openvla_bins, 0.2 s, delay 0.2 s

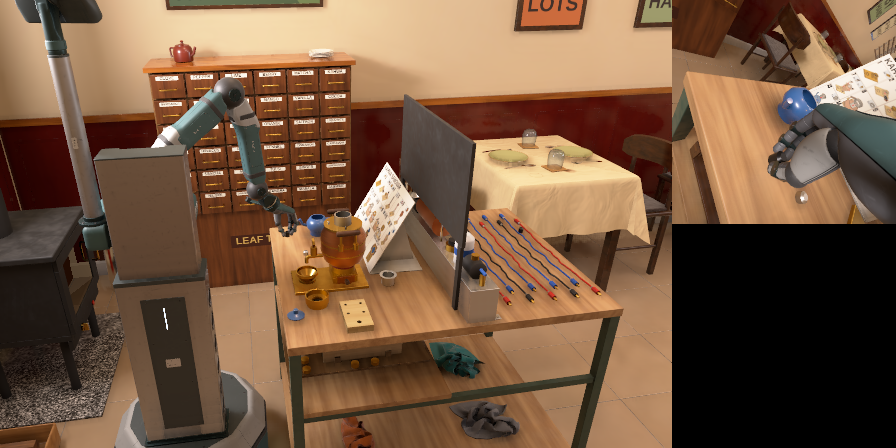R -189 32 2066, 7 93 36, 76 -29 59, 11, tips 15 33 124, 21 60 125, 4 60 125. Base. Camera 974, -1 -90 -43

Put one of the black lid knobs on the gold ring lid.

140 114 98 129 140 134 0 128 129 128 128 128 128 128 127 128 128 128 128
